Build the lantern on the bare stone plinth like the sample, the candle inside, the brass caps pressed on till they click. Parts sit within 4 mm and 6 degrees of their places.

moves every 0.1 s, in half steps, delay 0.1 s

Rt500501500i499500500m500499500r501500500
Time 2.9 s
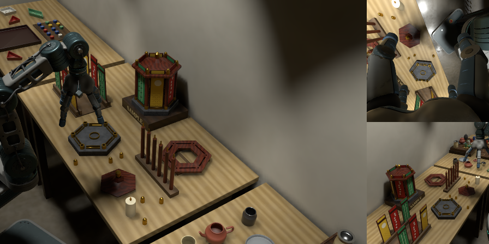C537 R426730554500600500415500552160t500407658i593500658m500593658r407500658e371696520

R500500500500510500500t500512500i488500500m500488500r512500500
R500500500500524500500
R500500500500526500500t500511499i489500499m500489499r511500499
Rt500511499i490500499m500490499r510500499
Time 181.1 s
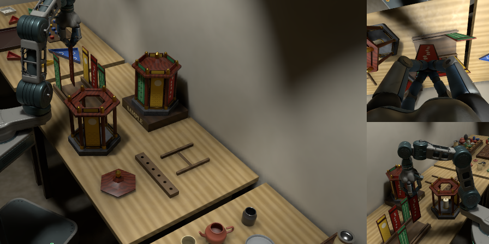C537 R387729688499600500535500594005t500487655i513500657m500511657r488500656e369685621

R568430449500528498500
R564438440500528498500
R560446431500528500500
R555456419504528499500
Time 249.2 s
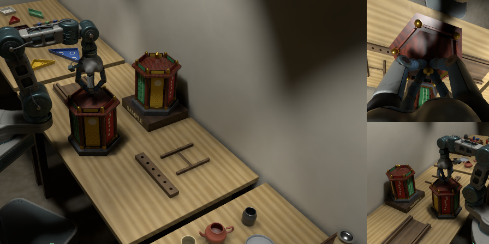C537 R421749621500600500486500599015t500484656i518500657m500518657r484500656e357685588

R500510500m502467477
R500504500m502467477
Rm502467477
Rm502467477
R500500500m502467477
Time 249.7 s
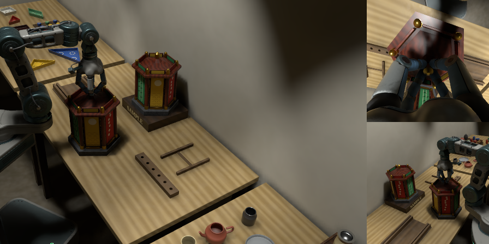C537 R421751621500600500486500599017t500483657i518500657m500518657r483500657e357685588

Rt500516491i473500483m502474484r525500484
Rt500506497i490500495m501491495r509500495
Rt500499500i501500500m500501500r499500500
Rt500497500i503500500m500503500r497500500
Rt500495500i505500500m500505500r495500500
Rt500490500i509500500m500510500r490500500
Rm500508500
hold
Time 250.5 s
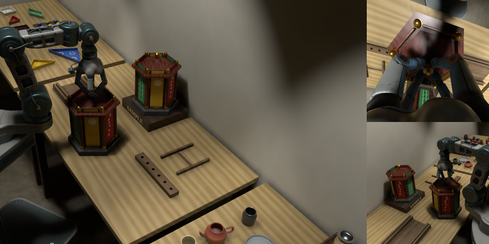C537 R421751621500600500486500599032t500475657i525500657m500526657r476500657e357685588

Rt500498501
Rm500500501
hold
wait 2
R500488500t500488500i512500501m500512500r488500501
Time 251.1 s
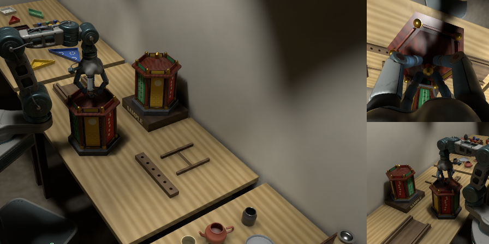C537 R421751621500600500486500599038t500471658i529500657m500529658r471500657e357685588

R500476500t500482500i518500501m500518500r482500501
R500454500i516500500
R500434500
R500418500
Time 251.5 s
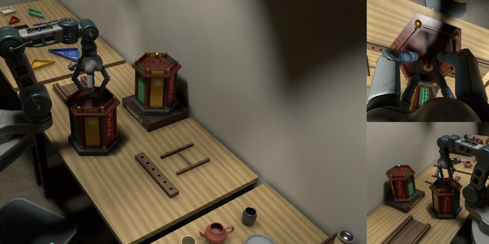C537 R421744621500600500486500599071t500455658i545500658m500544658r456500658e357685589

R500412500
R500416500
R500426500
R500446500
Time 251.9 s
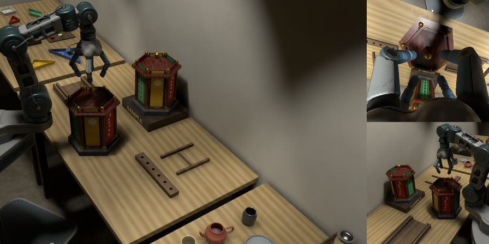C537 R421726621500600500486500599074t500453658i547500658m500546658r454500658e361685591

R500466500
R500484500
hold
hold
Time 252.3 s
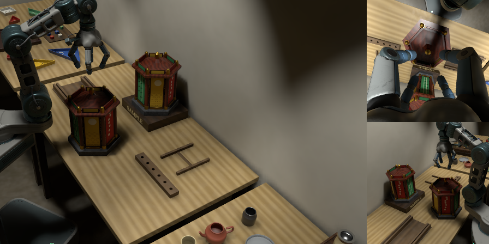C537 R421719621500600500486500599074t500453658i547500657m500546658r454500658e362684592

hold
hold
hold
hold
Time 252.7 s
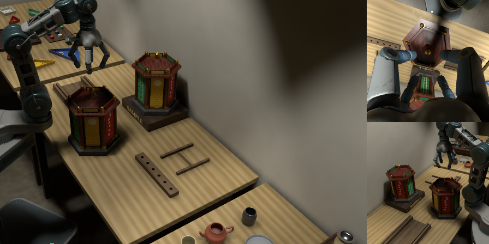C537 R421720621500600500486500599074t500453658i547500657m500546658r454500658e362684592

hold
hold
hold
hold
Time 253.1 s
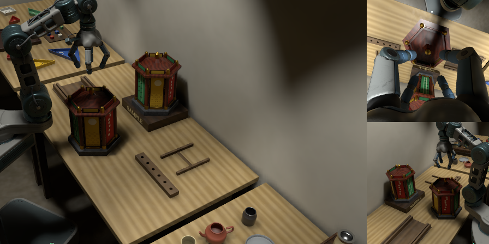C537 R421720621500600500486500599074t500453658i547500657m500546658r454500658e362684592

done
